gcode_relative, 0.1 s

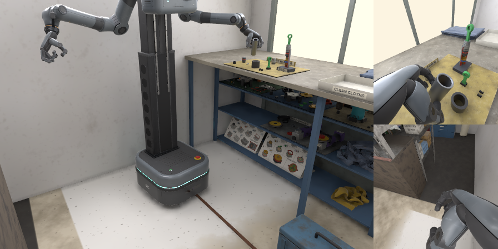R -13 -621 1003, 55 32 -77, -14 -88 -46, 22, tips 17 19 107, 26 73 109, 6 44 75, -13 40 66. L 266 498 965, 33 -33 -88, -55 -83 10, 16, tips 16 -24 108, 26 -67 110, 6 -45 63, -14 -43 56. Base. Camera 1405 -1008 1242, -71 58 -40, 64 77 -2

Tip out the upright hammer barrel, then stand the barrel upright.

T1 G91 G1 X-0.2 Y-0.4 Z-0.2 A0.0 B0.0 C0.0 S22.7
T2 G91 G1 X-8.3 Y6.6 Z-1.8 A2.3 B2.6 C1.6 S0.3
